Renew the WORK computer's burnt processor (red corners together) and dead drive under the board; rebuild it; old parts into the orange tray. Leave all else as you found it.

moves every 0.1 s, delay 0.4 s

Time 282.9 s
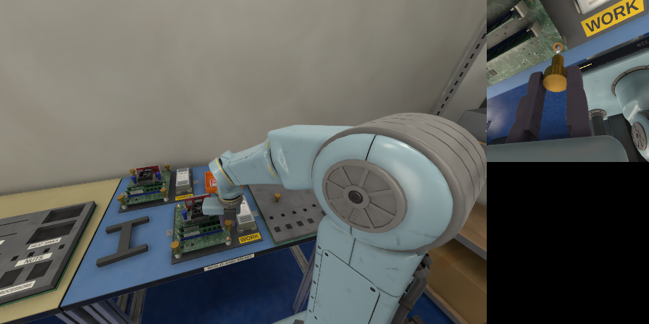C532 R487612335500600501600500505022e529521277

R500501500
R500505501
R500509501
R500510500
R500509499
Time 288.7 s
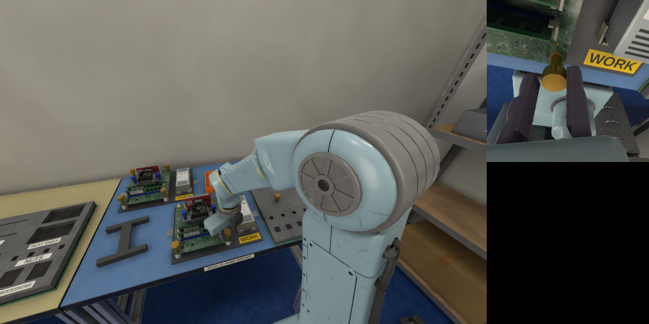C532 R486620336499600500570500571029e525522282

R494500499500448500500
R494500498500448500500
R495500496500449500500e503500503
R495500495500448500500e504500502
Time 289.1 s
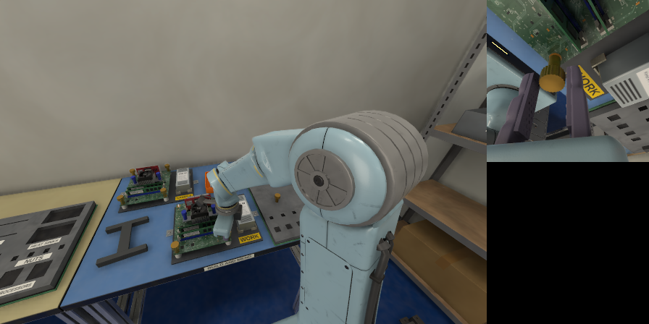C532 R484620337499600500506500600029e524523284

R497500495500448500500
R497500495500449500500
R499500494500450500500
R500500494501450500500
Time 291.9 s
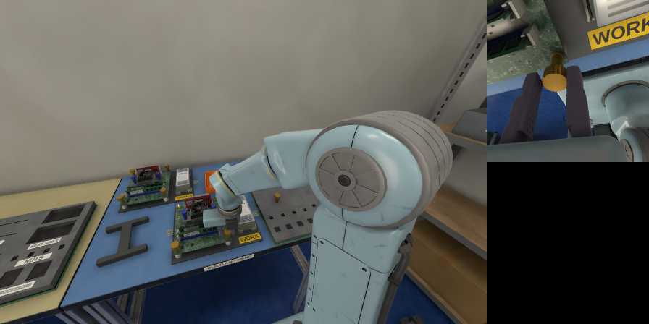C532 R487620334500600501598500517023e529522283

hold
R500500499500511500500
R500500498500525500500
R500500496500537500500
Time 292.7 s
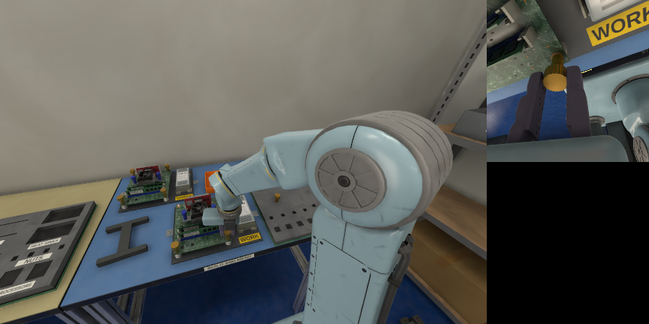C532 R487620334500600501600500499022e529522282

R496500497500548500500
R496500498500548500500
R496500499500548500500
R496500500500548500500
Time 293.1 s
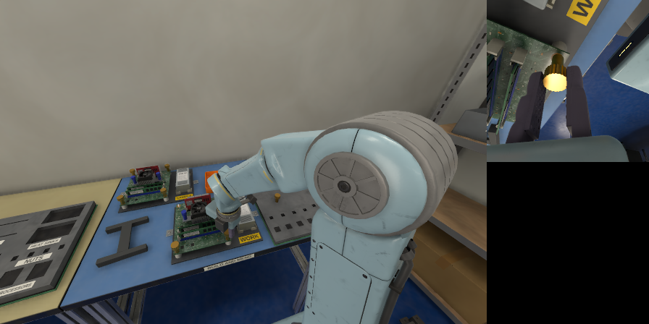C532 R486620332500600501576500435022e528522280

R496500501500547500500
R496500501500548500500
R496500502500548500500
R497500503500548500500e501501506
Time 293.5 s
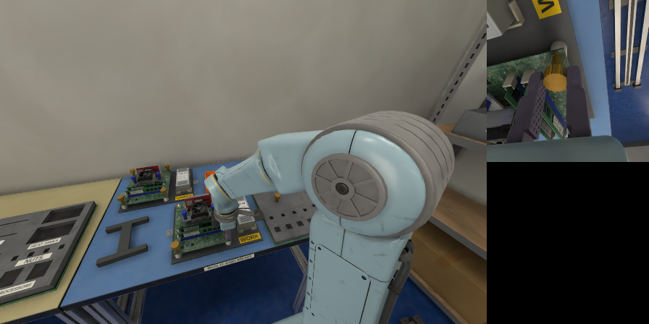C532 R485620331500600500514500401022e527522280

R497500503500548500500
R498500504500548500500
R498500504500549500500
R499500505500549500500
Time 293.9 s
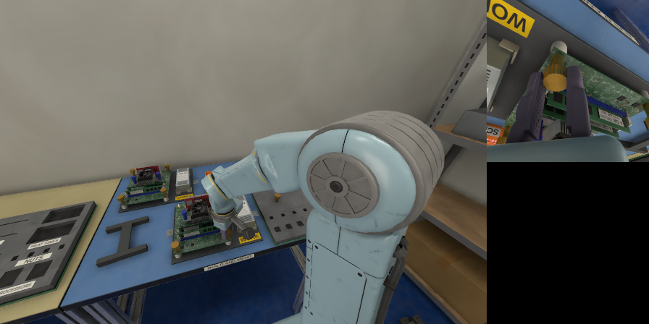C532 R483620331500600500445500417022e526522281

R500500505500550500500
R501500505500550500500
R502500505500550500500
R503500504500550500500
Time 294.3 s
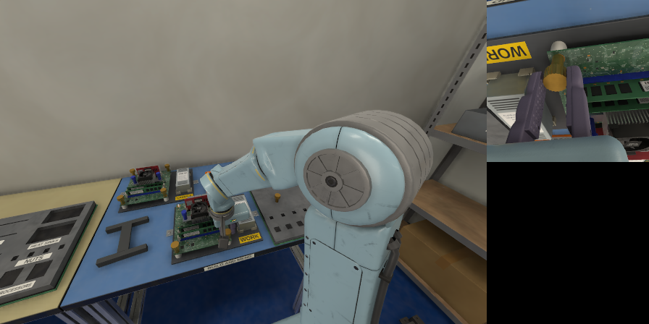C532 R482620333500600500403500475022e526522283

R504500504500552500500
R504500503500552500500
R505500502500551500500
R505500501500552500500
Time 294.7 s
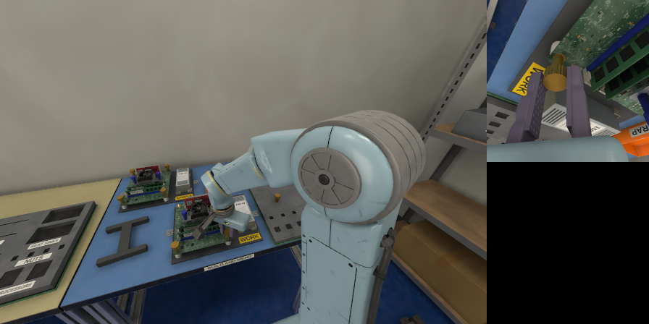C532 R482620335500600500412500548022e525523284

R505500500500552500500
R505500499500551500500
R505500498500551500500
R504500498500548500500
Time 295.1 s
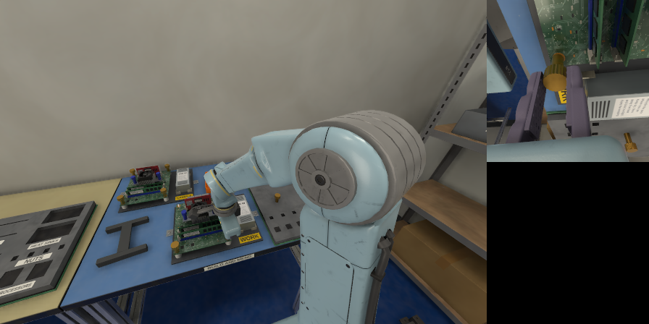C532 R483620336499600500472500596022e524523284

R503500498500538500500
R502500498500526500500
R501500499500514500500
hold
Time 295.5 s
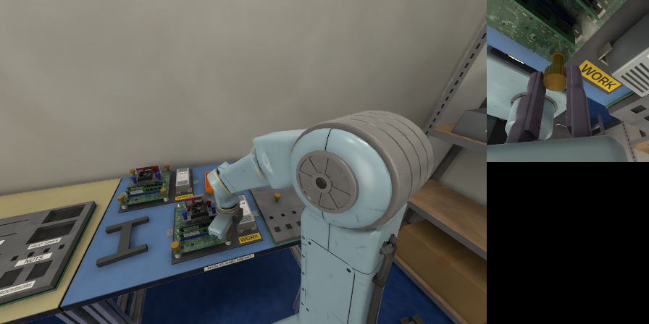C532 R485620336499600500548500588022e524522282

hold
R500500500500500500510
R500500500500500500508
hold
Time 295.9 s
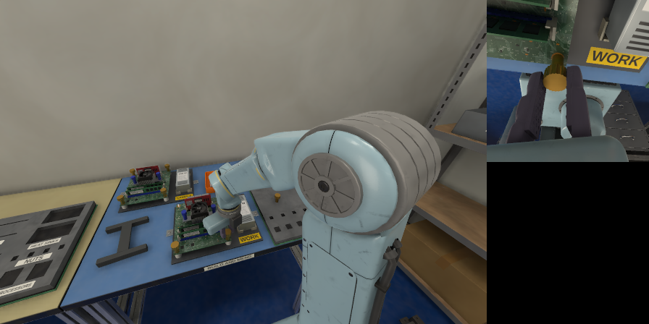C532 R486620335499600500580500560022e525522281

hold
R500500500500499500500
R500500501500491500500
R500500503500480500500
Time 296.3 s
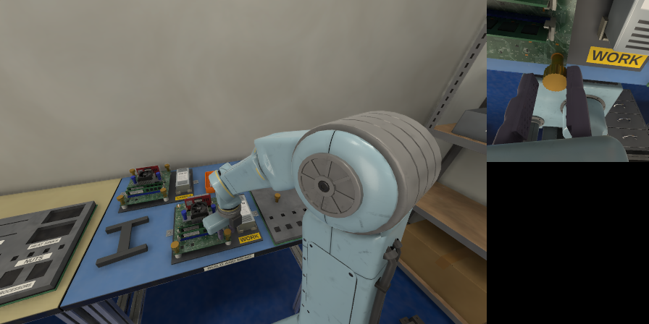C532 R486620335499600501580500559032e524522281

R499500504500467500500
R497500504500455500500
R495500503500450500500
R494500501500449500500
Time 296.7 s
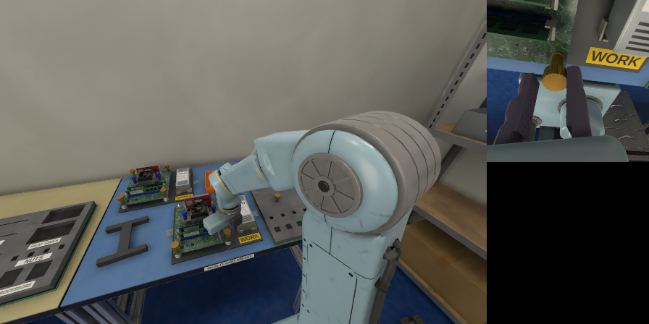C532 R486620336499600501577500564030e525522281

R494500500500448500500
R493500499500448500500e502501506
R494501498500449499500
R495500497500449500500
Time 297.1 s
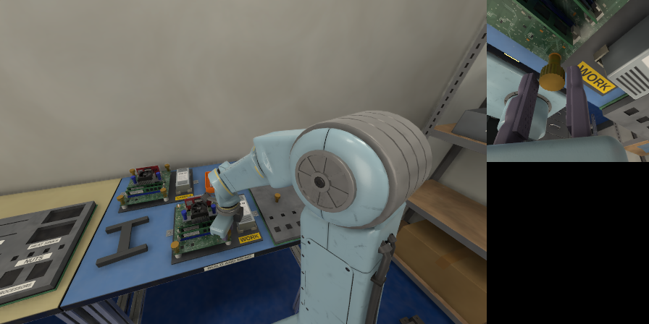C532 R485620337499600500525500597030e524522283

R495500496500448500500
R497500495500448500500
R497500494500448500500
R498500494500449500500
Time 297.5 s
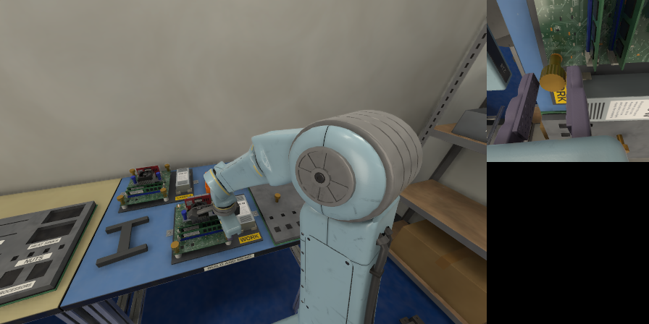C532 R482620337500600500449500586030e525523285

R500500494500450500500
R501500494500451500500
R502500494500451500500
R503500495500452500500
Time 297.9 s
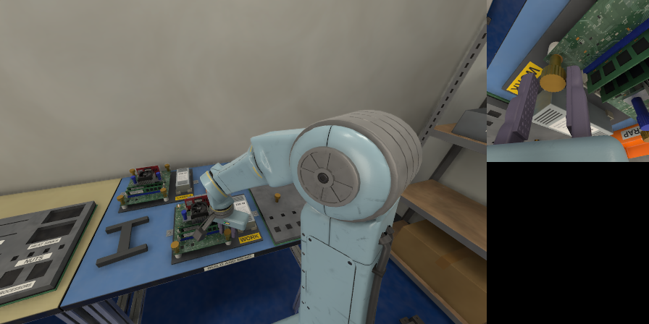C532 R481620335500600500403500524030e525523285

R504500496500452500500
R505500496500452500500
R506500497500452500500
R506500498500453500500
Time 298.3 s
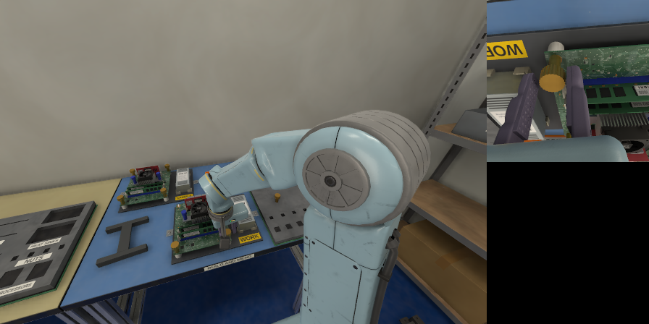C532 R481621332500600500413500451030e526522283

R505500500500453500500
R505499501500453501500
R506500501500453501500
R505500502500453500500
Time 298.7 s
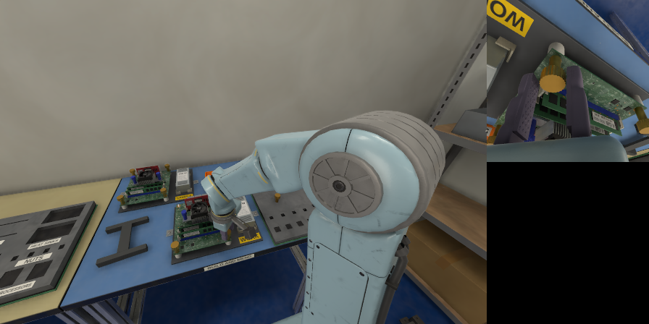C532 R483621330500600500467500405030e527522281

R505500503500453500500
R503500504500457500500
R501500504500465500500
R499500504500476500470
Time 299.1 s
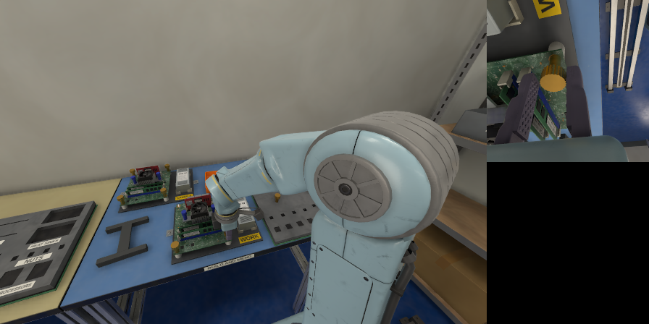C532 R486621330500600500538500407030e527522280

R499500502500490500500
hold
hold
hold
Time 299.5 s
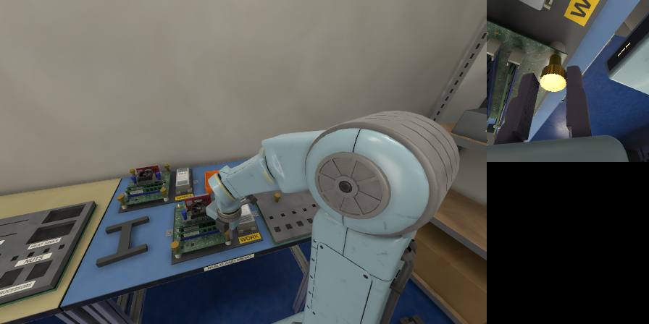C532 R487621332500600500586500448030e528522281

hold
hold
hold
R500500499500511500500
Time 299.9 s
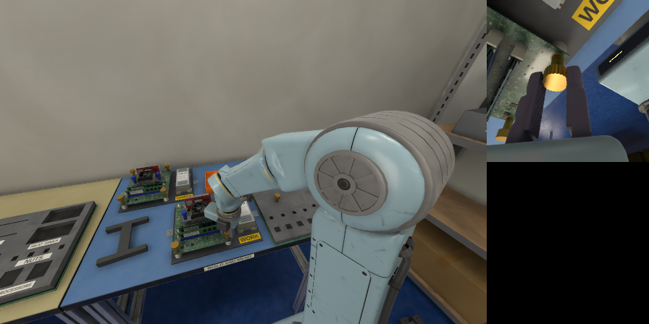C532 R487621332500600500590500456022e528522281

R499500498500523500500
R498500498500535500500
R497500497500544500500
R497500498501547500500
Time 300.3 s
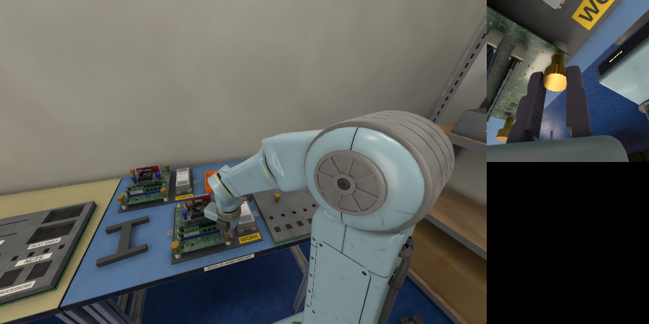C532 R487621332500600500590500456021e528522281

R496500498500547500500
R496500499500548500500
R496500500500548500500
R496500501500549500500
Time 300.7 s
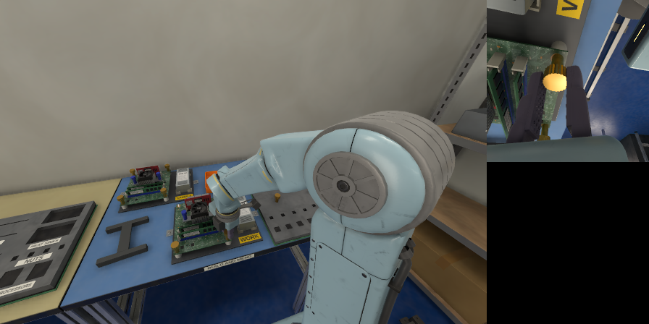C532 R486621331500600500558500418021e528522281

R496500502500549500500
R497500502500548500500
R497500503500548500500e501501505
R498500503500549500500
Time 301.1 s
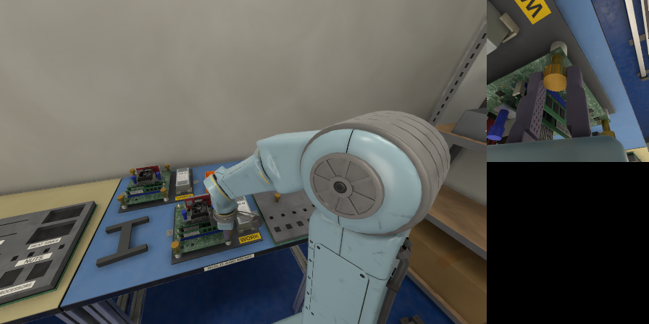C532 R484621331500600500489500401021e527522281

R498500504500549500500
R499500504500549500500
R500500504500551500500
R501500504500550500500
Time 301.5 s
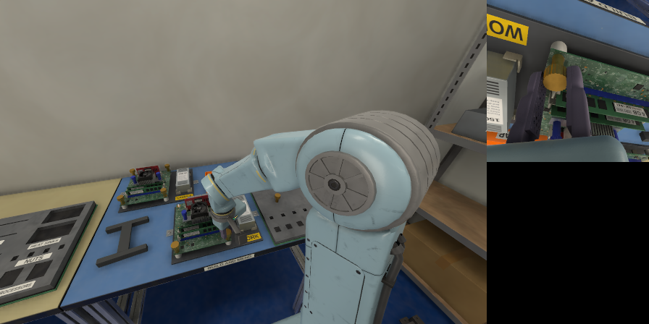C532 R482621332500600500425500433021e526522282

R502500504500550500500
R502500504500550500500
R503500503500543500500
R502500502500533500500
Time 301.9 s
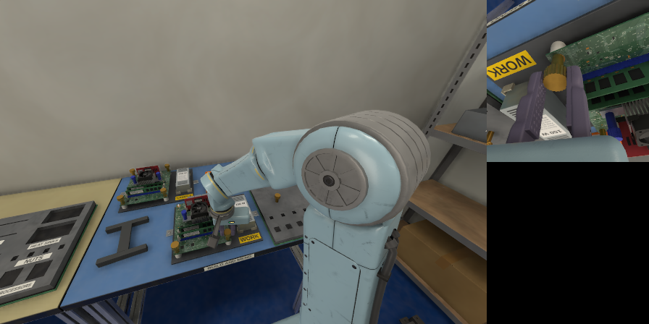C532 R482620334499600500400499503021e526522284

R502500501499524500500
R501500501499517500500
R502500501500517500500
R502500501500522500500
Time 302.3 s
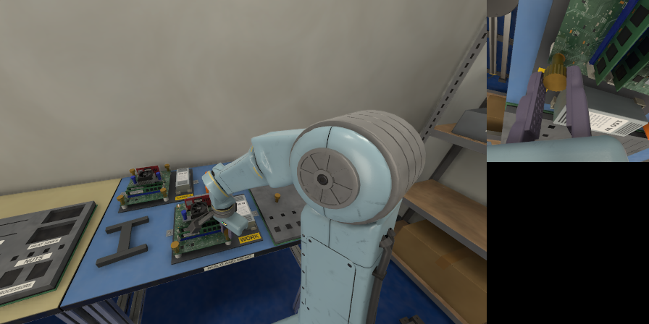C532 R482620336499600501427499568021e525523284

R502500501500525500500
R502500501500525500500
R502500500500525500500
R502500500500525500500
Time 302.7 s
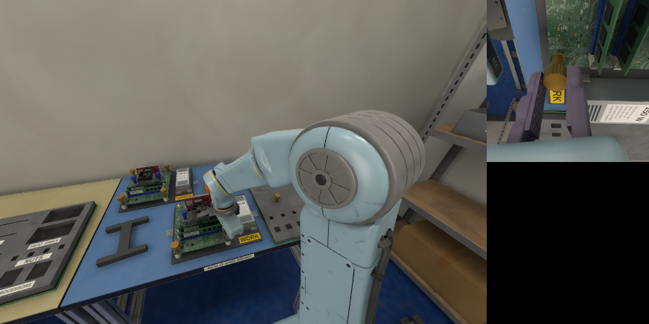C532 R483620336499600500452499588021e525523284

R502500500500526500500
R503500500500526500500
R500500500500497500500
R499500500500486500500
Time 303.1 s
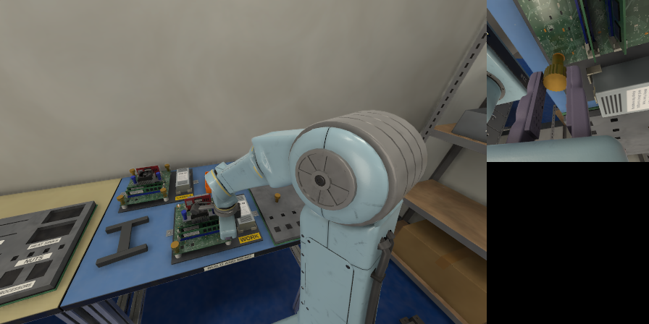C532 R484621336499600501488499599021e524523284

R499500500
hold
hold
R500500500500499500510
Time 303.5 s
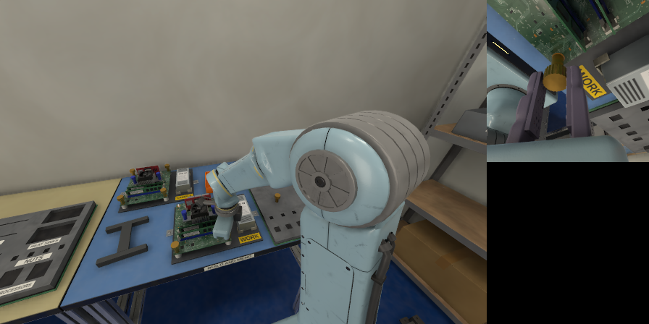C532 R484620336500600500510500600021e524522283

hold
hold
hold
hold
